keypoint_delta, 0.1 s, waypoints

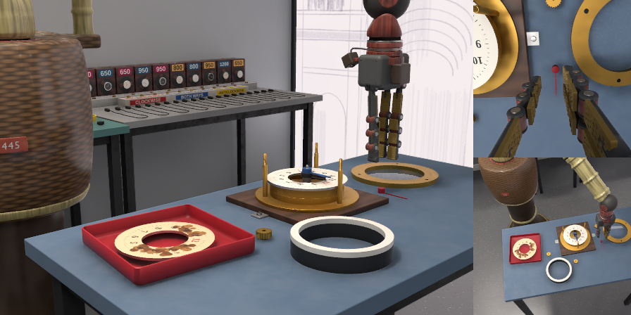R 269 248 1092, 1 100 0, 75 0 66, 30. Camera 334, 0 23 97, 100 1 0

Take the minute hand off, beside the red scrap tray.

R479458492498500499499500499
